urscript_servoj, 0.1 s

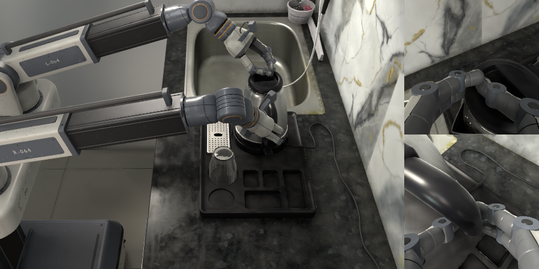R joints 2 103 251 29 -73 44, 826 -84 149, 50 45 -75, 67 -74 1, 13, tips 0 -18 145, 12 8 146, -12 17 146. L joints -2 109 202 21 -57 58, 827 68 239, 76 -33 -56, -47 -88 -12, 0, tips 0 13 144, 12 5 141, -12 -12 146. Torso joints 549. Camera 657 -992 1008, -1 72 -69, 100 1 -2
servoj([0.0351, 1.8017, 0.251, 0.5055, -1.2686, 0.7764]) # right
rq_move(229) # right
set_thumb([0.000, -0.018, 0.145]) # right
set_index([0.012, 0.008, 0.146]) # right
set_middle([-0.012, 0.017, 0.146]) # right
servoj([-0.0371, 1.8961, 0.202, 0.3677, -0.9867, 1.0045]) # left
rq_move(255) # left
set_thumb([0.000, 0.013, 0.144]) # left
set_index([0.012, 0.005, 0.141]) # left
set_middle([-0.012, -0.012, 0.146]) # left
set_torso([0.549])

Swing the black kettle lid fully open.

servoj([0.0365, 1.8013, 0.251, 0.5088, -1.2683, 0.7751]) # right
rq_move(255) # right
set_thumb([0.000, 0.002, 0.136]) # right
set_index([0.012, -0.006, 0.139]) # right
set_middle([-0.012, 0.002, 0.140]) # right
servoj([-0.0860, 1.9242, 0.203, 0.2026, -0.9833, 1.0382]) # left
set_thumb([0.000, -0.007, 0.134]) # left
set_index([0.012, 0.009, 0.139]) # left
set_middle([-0.012, 0.008, 0.137]) # left
